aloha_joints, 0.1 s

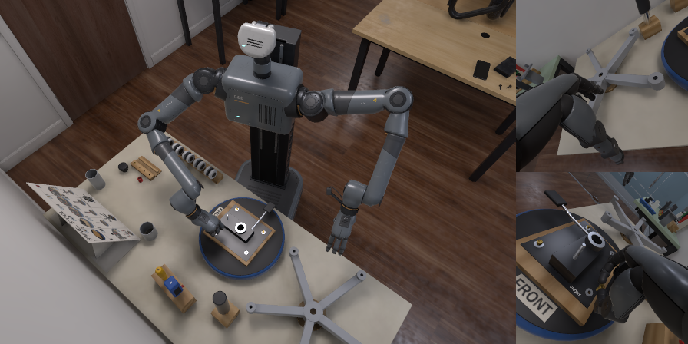R joints 42 50 -59 103 81 -51 -33, 516 -59 123, -1 1 -100, 13 99 0, 1, tips 17 33 107, 25 56 109, 6 44 73, -13 40 64. L joints 63 118 -101 115 -93 14 -166, 420 427 201, -1 0 -100, -100 0 1, 96, tips 17 13 122, 29 -106 123, 6 -107 125, -18 -107 121. Torso joints 612. Base. Camera 1021 329 1516, -50 -18 -84, -33 94 -1
[1.094, 2.067, -1.759, 2.011, -1.617, 0.249, -2.892, 1.00, 0.017, 0.013, 0.122, 0.029, -0.106, 0.123, 0.006, -0.107, 0.125, -0.018, -0.107, 0.121, 0.738, 0.866, -1.034, 1.806, 1.418, -0.897, -0.577, 0.01, 0.017, 0.033, 0.107, 0.025, 0.056, 0.109, 0.006, 0.044, 0.073, -0.013, 0.040, 0.064, 0.612, 0.000, 0.000, 0.000]

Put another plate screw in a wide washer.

[1.094, 2.066, -1.759, 2.012, -1.624, 0.249, -2.884, 1.00, 0.017, 0.013, 0.122, 0.029, -0.106, 0.123, 0.006, -0.107, 0.125, -0.018, -0.107, 0.121, 0.734, 0.828, -1.061, 1.765, 1.374, -0.864, -0.564, 0.00, 0.017, 0.034, 0.107, 0.025, 0.054, 0.109, 0.006, 0.044, 0.073, -0.013, 0.040, 0.064, 0.613, 0.000, 0.000, 0.000]
